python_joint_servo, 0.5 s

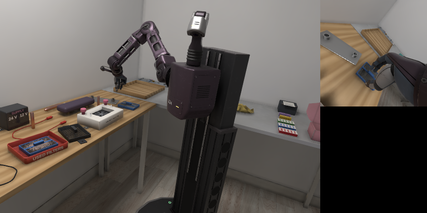R joints 7 130 -51 118 -93 69 -35, 186 -541 140, 0 0 -100, -68 -74 0, 30, tips 13 18 104, 20 61 106, 5 61 105, -8 34 56, -18 33 50. Torso joints 613. Base. Camera 651 770 543, -48 -81 -34, -87 48 11
arm.servo_j([0.129, 2.263, -0.883, 2.067, -1.623, 1.207, -0.602])
arm.gripper.move(0.030)
arm.move_thumb(0.013, 0.018, 0.104)
arm.move_index(0.020, 0.061, 0.106)
arm.move_middle(0.005, 0.061, 0.105)
arm.move_ring(-0.008, 0.034, 0.056)
arm.move_little(-0.018, 0.033, 0.050)
torso.move(0.613)
base.move(0.000, 0.000, 0.000)

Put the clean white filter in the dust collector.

arm.servo_j([0.125, 2.261, -0.878, 2.065, -1.623, 1.210, -0.601])
arm.move_index(0.020, 0.060, 0.106)
arm.move_ring(-0.009, 0.034, 0.056)
base.move(-0.024, -0.003, -0.116)
